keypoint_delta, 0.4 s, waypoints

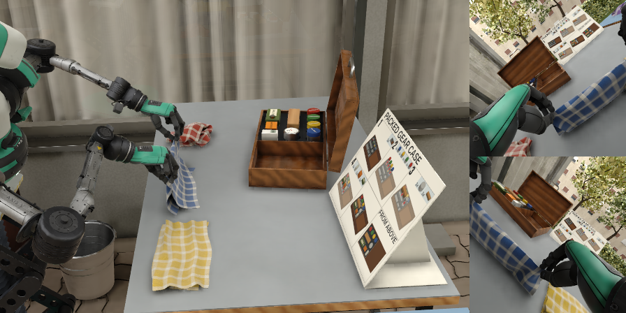R -206 777 1380, 34 94 10, 91 -35 23, 0, tips 16 39 125, 25 51 126, 6 52 126, -10 43 56, -22 42 51. L -211 766 1620, 34 94 -4, -93 34 11, 0, tips 16 -42 122, 23 -55 125, 6 -54 123, -10 -43 56, -22 -42 51. Base. Camera 1702, -1 46 89, 100 3 0

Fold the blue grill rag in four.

R487510498502501501510496503t501518493i497491497m499492496r500500500l500500500 L487513500501500499509496497t500494498i499505498m501502499r500500500l500500500 B500500500
